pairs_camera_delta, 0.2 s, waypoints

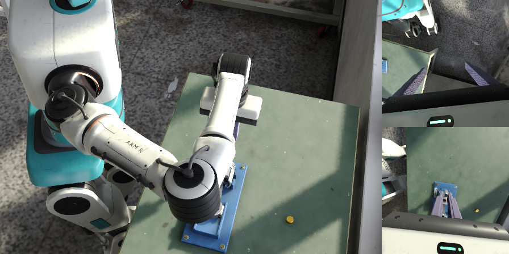R 88 38 1177, 0 60 80, 96 21 -17, 14. L -7 -419 1329, 0 60 80, -17 -79 60, 128. Base. Camera 1082, 0 -60 -80

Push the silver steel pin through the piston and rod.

R: position x=-8 y=+29 z=-22 rotation rx=-0.5 ry=-0.3 rz=+0.3 grip=-13 | L: position x=+0 y=+0 z=+0 rotation rx=+0.1 ry=+0.0 rz=+0.0 | base forward=+0 left=+0 turn_left=+0.0
